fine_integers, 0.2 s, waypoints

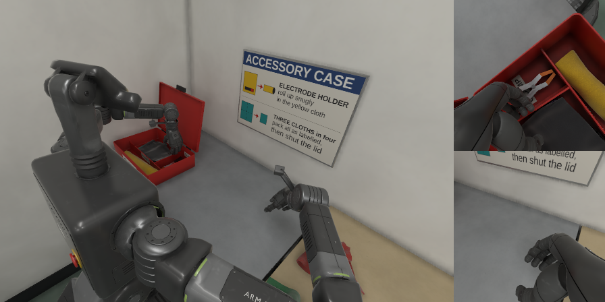R 428 -251 993, -18 52 -84, 98 12 -14, 40, tips 15 20 124, 21 74 126, 4 74 125, -13 75 122, -28 77 109. L 459 403 908, 2 62 -78, 4 78 62, 40, tips 15 -20 124, 21 -74 125, 4 -74 125, -13 -75 122, -28 -77 109. Base. Camera -89 -469 1559, 64 53 -55, 67 -74 5
42788,-25081,99303,-17729,-19158,-3665,3983,1458,1960,12436,2094,7442,12557,391,7444,12521,-1252,7454,12184,-2762,7673,10920,45878,40305,90818,669,29578,10385,3952,1492,-1958,12434,2126,-7397,12529,420,-7424,12525,-1303,-7472,12200,-2785,-7668,10950,0,0,0

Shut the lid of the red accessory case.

42787,-25026,99317,-17723,-19150,-3671,3869,1470,1938,12438,2092,7367,12553,392,7403,12515,-1250,7471,12188,-2745,7636,10908,45835,39744,91442,658,29584,10381,4040,1548,-1877,12435,2126,-7471,12529,423,-7392,12523,-1299,-7447,12196,-2778,-7658,10947,16,6,2
